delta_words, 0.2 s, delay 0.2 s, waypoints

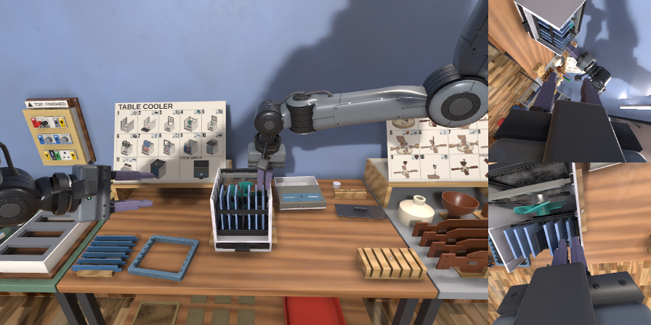R 44 400 672, -6 98 18, 100 6 0, 10. L -208 285 468, 69 35 63, 6 -90 43, 44. Base. Camera 608, -1 44 90, 100 3 0

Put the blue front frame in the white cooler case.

R right 20 up 30 near 20 tipaway 3 ccw 8 tipleft 14 open 1 L right 1 down 2 tipaway 0 B500500500
